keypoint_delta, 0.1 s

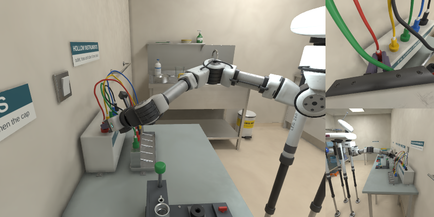R -219 307 633, -77 44 46, 52 0 86, 14. Base. Camera 1325, 0 35 94, 100 -1 0

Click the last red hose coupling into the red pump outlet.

R499498500494498491506498511 B500500500
